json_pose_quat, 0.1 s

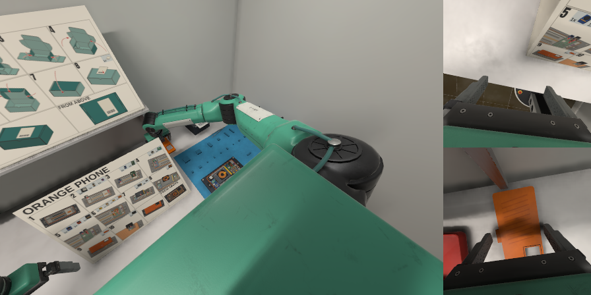R 733 -140 22, 26 0 -97, -1 -100 0, 100. L 365 334 154, 0 0 -100, 2 -100 0, 110. Base. Head -42 53. Camera 110 -48 688, 44 -40 -80, -67 -75 0
{"right": {"position": [0.733, -0.140, 0.022], "rotation": [0.000, -0.991, 0.005, -0.131], "gripper": 0.100}, "left": {"position": [0.365, 0.334, 0.154], "rotation": [0.001, 1.000, 0.009, 0.000], "gripper": 0.110}, "base": [0.000, 0.000, 0.000], "head": [-0.729, 0.930]}

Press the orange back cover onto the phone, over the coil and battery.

{"right": {"position": [0.733, -0.140, 0.016]}, "left": {"rotation": [0.000, 1.000, 0.009, 0.000]}}
